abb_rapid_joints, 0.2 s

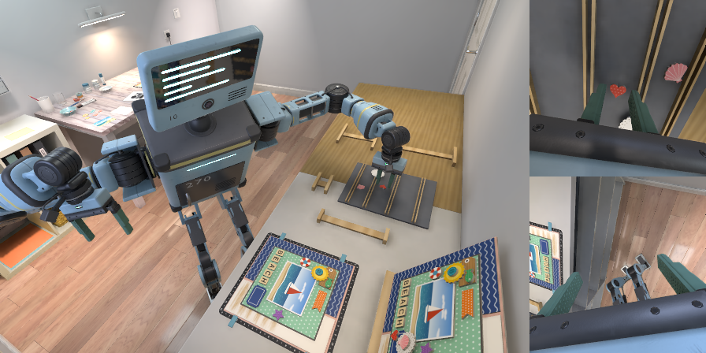R joints 137 88 -63 140 -61 104 -92, 302 -338 246, 22 13 -97, -48 -85 -22, 110. L joints 96 97 -73 98 92 -83 -62, 368 610 37, -1 0 -100, -89 -46 1, 34. Torso joints 361. Base. Camera 958 -168 819, -71 32 -63, 46 89 -7
T_ROB_R: MoveAbsJ [137.3,88.5,-63.1,139.5,-60.9,103.6,-92.2], vmax, fine, tool0;
T_ROB_R: g_MoveTo 110.0;
T_ROB_L: MoveAbsJ [95.9,97.1,-73.1,97.8,92.0,-82.6,-61.8], vmax, fine, tool0;
T_ROB_L: g_MoveTo 33.9;
Set_torso [360.8];
Set_base [0.0,0.0,0.0];

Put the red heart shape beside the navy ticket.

T_ROB_L: MoveAbsJ [95.0,96.9,-73.8,97.7,91.8,-80.9,-61.7], vmax, fine, tool0;
Set_base [-0.1,-0.1,0.0];
